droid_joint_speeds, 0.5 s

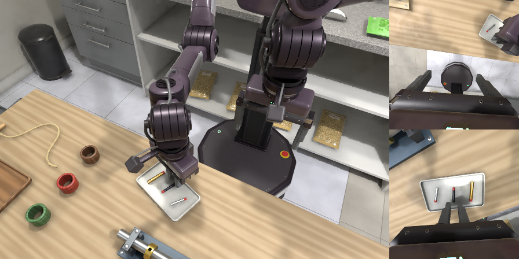R joints 33 -10 -6 69 -22 -104 56, 590 -78 28, 0 0 -100, -40 -92 0, 16. L joints 110 24 -108 97 -79 17 161, 486 86 172, 0 0 -100, 0 -100 0, 110. Torso joints 760. Camera 869 102 610, -58 -27 -77, -42 91 0

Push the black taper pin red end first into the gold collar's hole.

[-0.02, 0.01, -0.02, -0.02, 0.00, 0.04, 0.01, 0.85, 0.00, 0.00, 0.00, 0.00, 0.00, 0.00, 0.00, 0.00, 0.000]
